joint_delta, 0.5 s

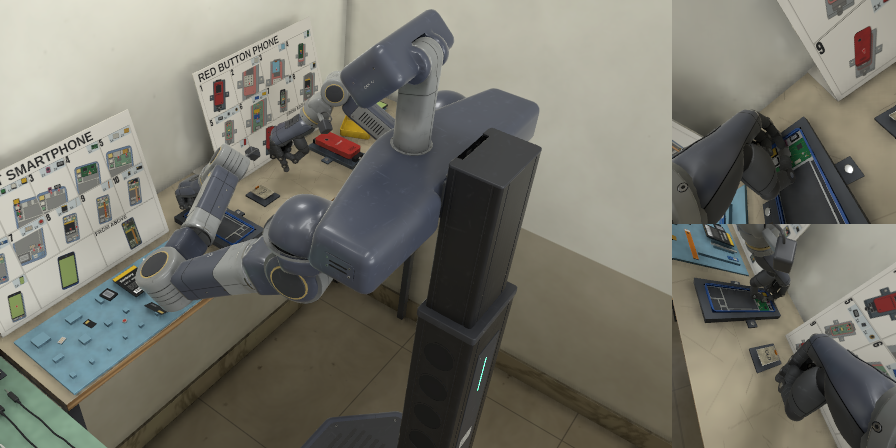R joints 56 49 -56 105 61 -89 -15, 484 -215 76, 0 1 -100, 77 64 1, 0, tips 21 44 80, 17 47 124, 6 44 74, -10 40 66, -22 39 60. L joints 12 63 -76 82 26 -81 64, 568 -8 18, 3 0 -100, -100 1 -3, 4, tips 17 -33 106, 18 -60 108, 6 -44 65, -10 -42 58, -22 -41 52. Torso joints 536. Base. Camera -434 849 1078, 45 -62 -64, -79 -61 4

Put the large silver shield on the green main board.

R498502500497500499501500t500500500i500501501m500500500r500500500l500500500 L502497498502496502501496t500497498i500504498m500500501r500501500l500500501 B500500500
